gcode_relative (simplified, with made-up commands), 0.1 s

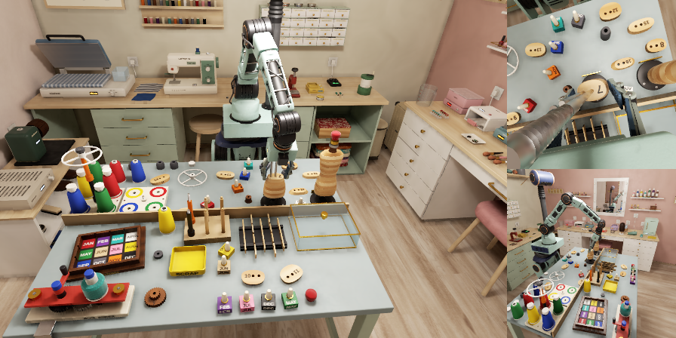R 452 85 1005, -35 -1 -93, -2 100 0, 75. Base. Camera 1388 -108 1683, -82 9 -57, 10 100 3

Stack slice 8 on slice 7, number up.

G91 G1 X3.3 Y0.0 Z8.7
